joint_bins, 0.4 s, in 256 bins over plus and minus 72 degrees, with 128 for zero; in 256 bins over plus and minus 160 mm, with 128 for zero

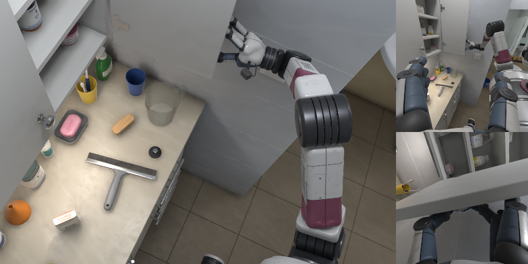R joints 154 17 -62 108 115 -86 -124, 501 -580 539, 99 13 -1, 3 -16 99, 27, tips 0 -22 144, 23 86 142, 0 23 147, -23 80 144. L joints 159 89 75 140 -30 -36 79, 277 139 650, 32 -95 -7, -95 -32 0, 126, tips 0 76 145, 23 -74 147, 0 -74 147, -23 -74 147. Torso joints 332. Camera 377 73 1423, 5 -41 -91, -91 -40 13

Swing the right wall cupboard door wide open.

128 128 128 128 128 128 128 158 128 79 140 128 120 132 128 185 147 128 124 129 128 128 128 128 128 128 128 255 128 128 128 128 128 128 128 128 128 128 128 128 128
